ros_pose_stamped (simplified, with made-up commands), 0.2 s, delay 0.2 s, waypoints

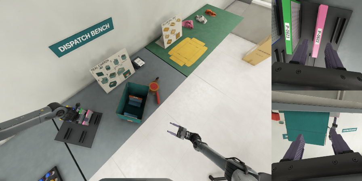R 279 -305 40, 41 91 -7, -89 38 -25, 64. L 342 440 108, 0 0 -100, -20 -98 0, 43. Base. Head 0 64. Camera 222 0 914, 44 0 -90, 0 -100 0
right_pose: {position: {x: 0.2787, y: -0.3051, z: 0.0403}, orientation: {x: -0.471, y: 0.558, z: 0.293, w: 0.617}}
right_gripper: {position: 0.0643}
left_pose: {position: {x: 0.3420, y: 0.4400, z: 0.1080}, orientation: {x: 0.995, y: -0.101, z: 0.000, w: 0.001}}
left_gripper: {position: 0.0428}
base: {forward: 0.0000, left: 0.0000, turn_left: 0.000}
head: {pan: -0.001, tilt: 1.120}

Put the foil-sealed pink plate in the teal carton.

right_pose: {position: {x: 0.2788, y: -0.3049, z: 0.0402}, orientation: {x: -0.469, y: 0.561, z: 0.294, w: 0.616}}
left_pose: {position: {x: 0.3420, y: 0.4403, z: 0.0811}, orientation: {x: 0.995, y: -0.100, z: -0.002, w: 0.001}}
left_gripper: {position: 0.0398}
base: {forward: 0.0001, left: 0.0003, turn_left: 0.000}
head: {pan: -0.005, tilt: 1.120}
